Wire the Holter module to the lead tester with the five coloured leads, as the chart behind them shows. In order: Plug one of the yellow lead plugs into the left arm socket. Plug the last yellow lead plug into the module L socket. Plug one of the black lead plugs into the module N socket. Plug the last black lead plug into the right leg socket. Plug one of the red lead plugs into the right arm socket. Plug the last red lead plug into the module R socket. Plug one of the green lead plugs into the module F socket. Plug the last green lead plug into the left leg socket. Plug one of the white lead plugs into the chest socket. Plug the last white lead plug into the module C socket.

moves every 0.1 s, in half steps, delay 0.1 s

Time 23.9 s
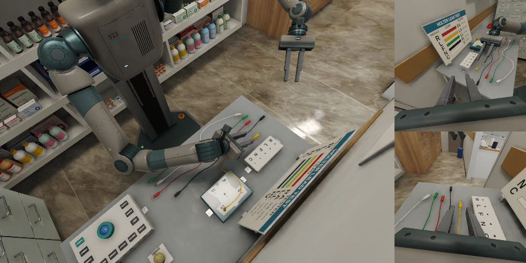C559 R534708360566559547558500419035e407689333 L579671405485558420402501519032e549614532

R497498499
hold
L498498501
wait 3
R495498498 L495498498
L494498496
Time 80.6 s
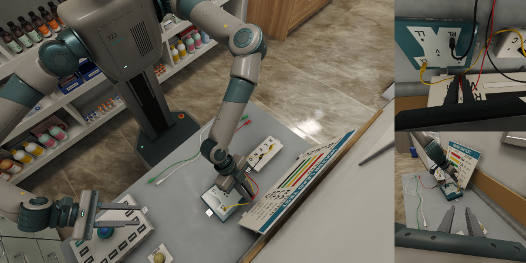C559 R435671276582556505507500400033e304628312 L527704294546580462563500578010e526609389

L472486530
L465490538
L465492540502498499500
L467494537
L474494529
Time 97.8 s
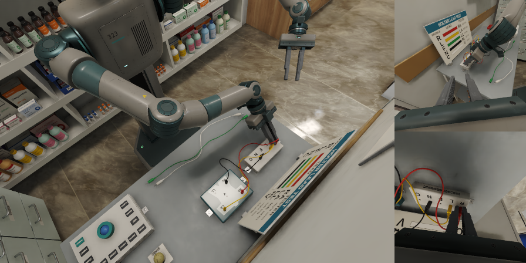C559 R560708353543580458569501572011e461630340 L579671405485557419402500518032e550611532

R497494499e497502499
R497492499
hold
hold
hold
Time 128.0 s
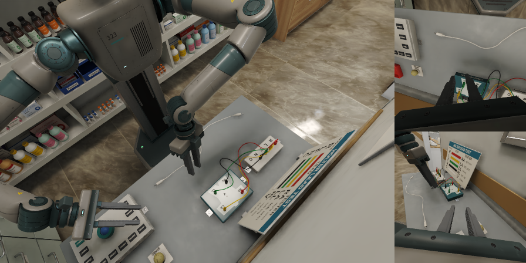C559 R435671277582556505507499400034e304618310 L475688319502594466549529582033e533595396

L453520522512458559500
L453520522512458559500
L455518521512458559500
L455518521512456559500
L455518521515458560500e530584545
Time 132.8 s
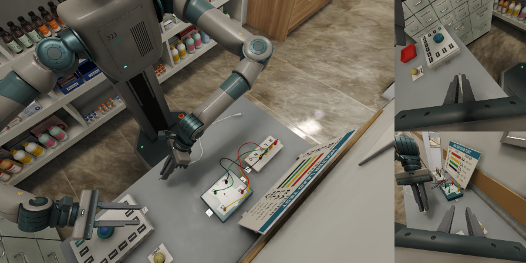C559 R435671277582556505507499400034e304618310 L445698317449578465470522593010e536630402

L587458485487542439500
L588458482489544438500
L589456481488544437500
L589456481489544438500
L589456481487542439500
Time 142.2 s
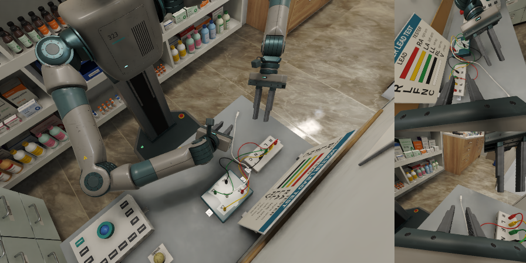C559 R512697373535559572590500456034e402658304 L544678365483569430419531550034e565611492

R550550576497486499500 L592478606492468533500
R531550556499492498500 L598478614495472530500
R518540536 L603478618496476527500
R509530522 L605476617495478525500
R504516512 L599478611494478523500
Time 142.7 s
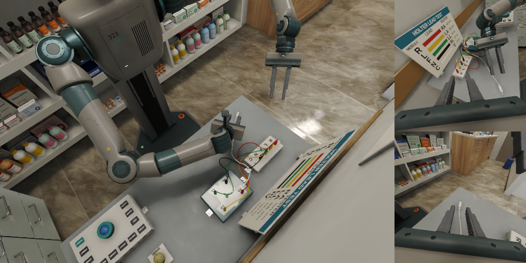C559 R521706386528560575594500465034e419663315 L563675387484562423405512530034e557613518

L587480600495480521500
L566484576496484518500
L545486553497490513500
L524492530
hold
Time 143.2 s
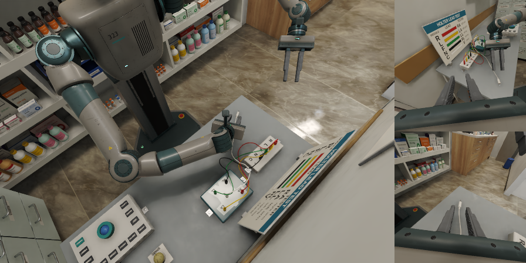C559 R521708387529560575594499465034e419664316 L579672405485557419402501519034e550612532

hold
hold
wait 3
R497498499 L495498498
R495498496 L494498496
hold
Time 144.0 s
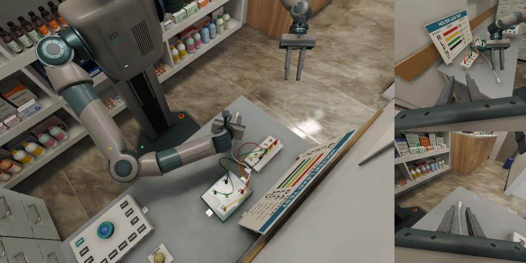C559 R521708387529560575594499465034e419664316 L580671406485557419402500518034e549611532

hold
hold
hold
R500504513500502500495
R505512527500502500488
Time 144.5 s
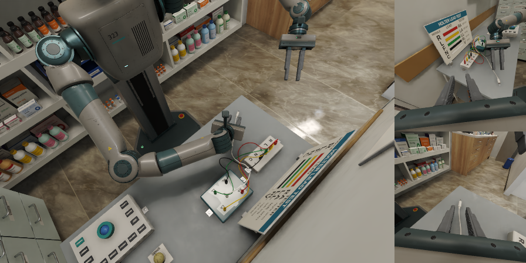C559 R521708387529560575594499465032e419664316 L579671405485557419402500518034e549611532

R512522546500502500500
R516530554500504500500
R516534554
R514534549
R510528533
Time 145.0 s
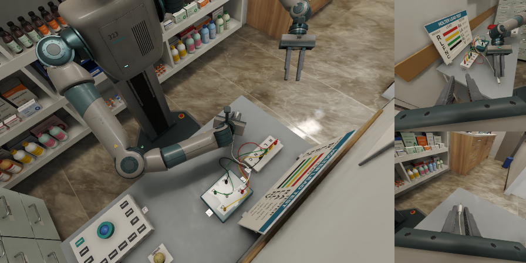C559 R524713396530560574593500463022e422667321 L579671405485557419402500518034e549611532

R506520520
hold
hold
R498500501
R498500501500500500479
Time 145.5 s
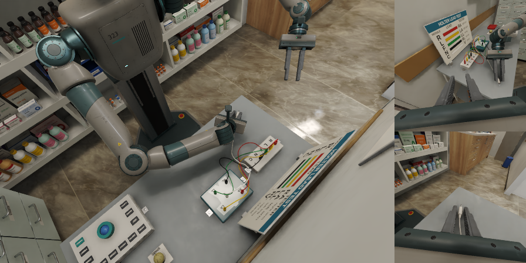C559 R525717399530560574593500462022e424669324 L579671405485557419402500518034e549611532

hold
hold
R498498501
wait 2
R496488497497498499500
R495476494493496499500
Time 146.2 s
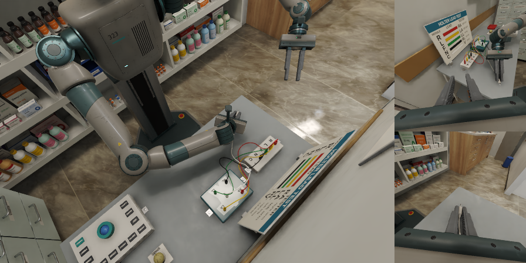C559 R525717399530560574593500463011e424669324 L579671405485557419402500518034e549611532

R492452488486492498500
R490434480479490497500
R491420469470486498500
R492418457461482498500
R495426442451476496500
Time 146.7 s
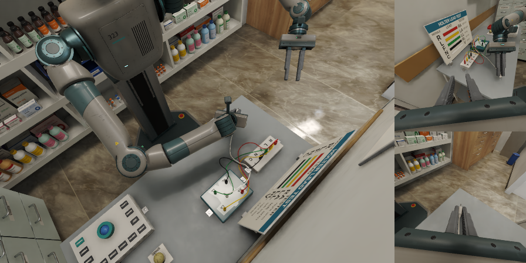C559 R524706395527569567595494469011e426661319 L579671405485557419402500518034e549611532

R500436428444472495500
R505444417438468493500
R508448410436468494500
R509450408434468493500
R508450406432468494500
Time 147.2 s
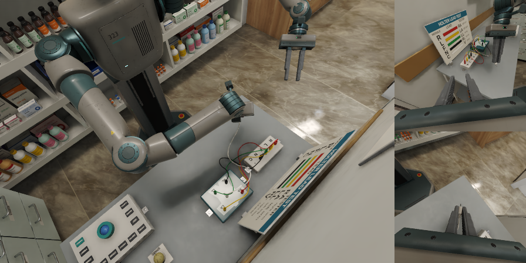C559 R526694380520589540598481494011e436637314 L579671405485557419402500518034e549611532

R510448405432468494500
R512448404432468494500
R514452403432468494500
R513458402434470493500
R513468402434470493500
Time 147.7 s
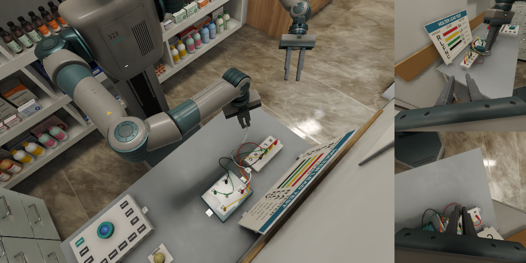C559 R529685361520598500595481525011e443615315 L579671405485557419402500518034e549611532

R515478401434470493500
R515488402434468493500
R517496406436470494500
R515512419445474494500
R513534433459480494500
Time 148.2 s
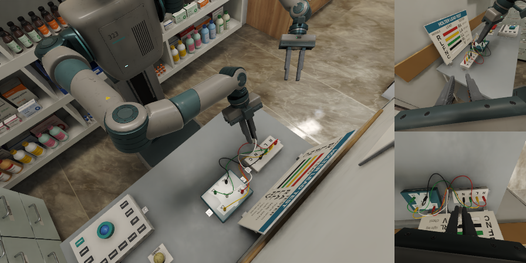C559 R533682341529588462586494551011e446604317 L579671405485557419402500518034e549611532

R511562452474488497500
R509584469486494498500
R509586482
R504578491
R503554496
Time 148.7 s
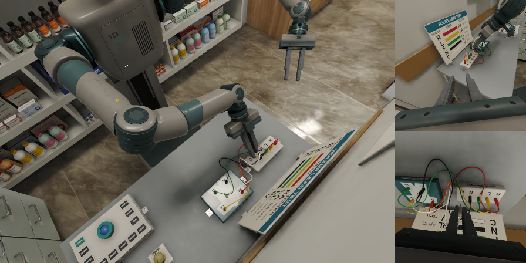C559 R536696333533581451582501557011e448610319 L579671405485557419402500518034e549611532

R499534498
hold
hold
hold
hold
hold
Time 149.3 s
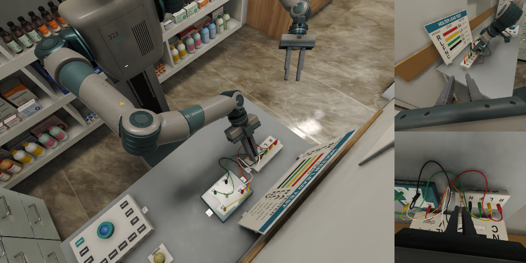C559 R536702332534580451582501558011e448615320 L579671405485557419402500518034e549611532

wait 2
R498500501
R498504501
R498510501
R498512501
R497512499
R500512496
R500512496
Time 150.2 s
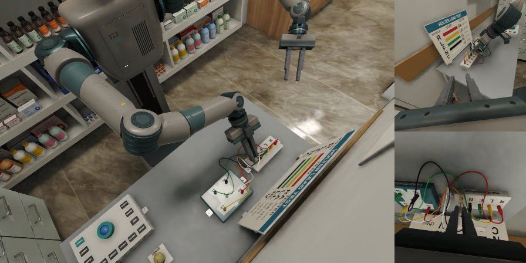C559 R536704332534580451582501557011e449616320 L579671405485557419402500518034e549611532

R500512496
R497512499
R496512502
R496514502
R496518502
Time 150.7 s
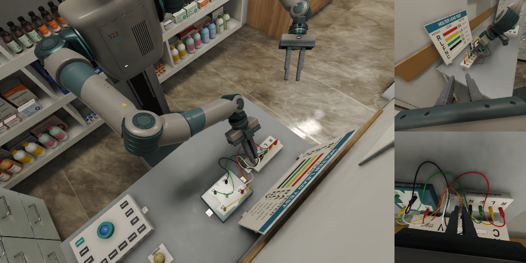C559 R536706332534580451582501557011e449618321 L579671405485557419402500518034e549611532

R496518502
R496520502
R496522502
R496526502
R496522502
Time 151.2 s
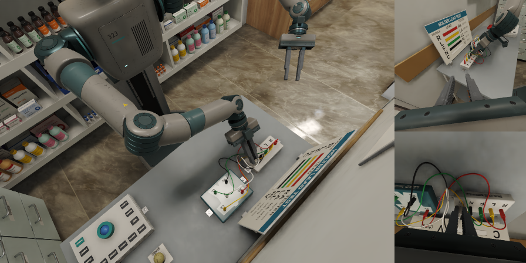C559 R536708332534579450582501557011e449620321 L579671406485557419402500518034e549611532

hold
hold
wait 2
R496506502
R496494502
R496492502
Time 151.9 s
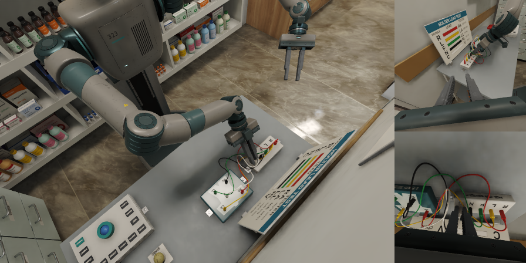C559 R536708332535579450582501557011e449620322 L579671405485557419402500518034e549611532

hold
R496492502
hold
hold
hold
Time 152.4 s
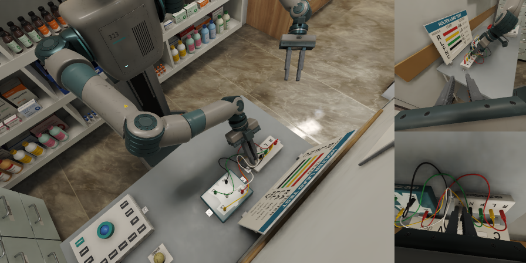C559 R536708332534581451582501558011e449619321 L579671405485557419402500518034e549611532

R496494502
R496496502500500500510
hold
hold
hold
L497498499
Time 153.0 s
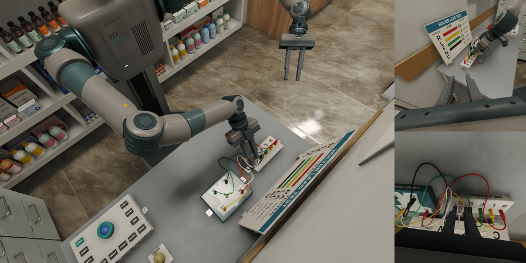C559 R536708332534581451582501558021e449619321 L579671406485557419402500518034e549611532

hold
hold
hold
R494490505
R490480512
R482460522
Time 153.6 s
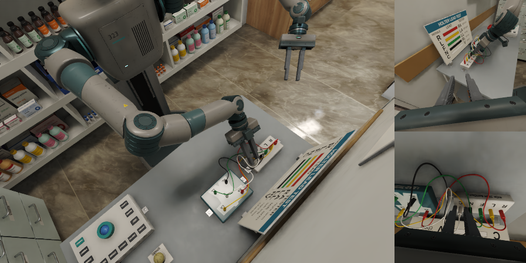C559 R536708332533581451582501558021e449619321 L579671405485557419402500518034e549611532

R473442534499500498504
R465426545
R456418554500500500511
R448412560
R441410566501500502511
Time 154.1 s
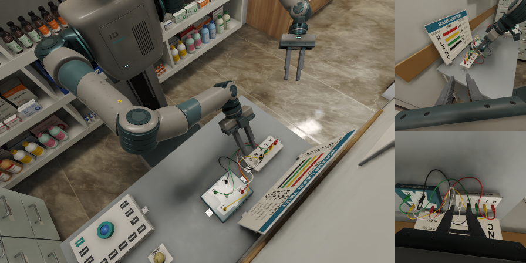C559 R530695340534580451582500558036e448612320 L579671405485557419402500518034e549611532

R438410568
R441416564500500500504
R450432552
R463452537
R477472521
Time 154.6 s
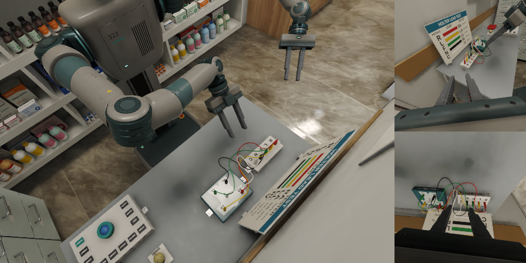C559 R519679352535580452581500558051e448600319 L579671405485557419402500518034e549611532

R488486511
hold
hold
hold
hold
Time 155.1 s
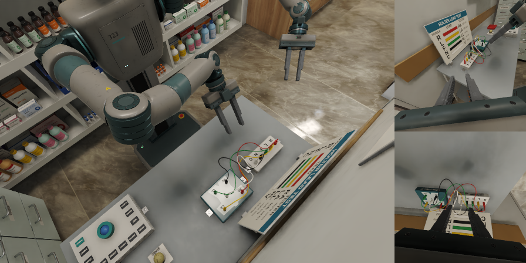C559 R517677354534580451582500558051e448598320 L579671405485557419402500518034e549611532

hold
hold
hold
hold
hold
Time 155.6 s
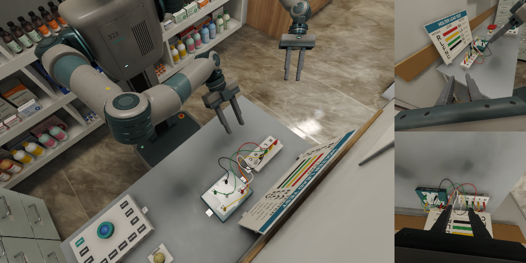C559 R517677354534580451582500558051e448598320 L579671405485557419402500518034e549611532

done
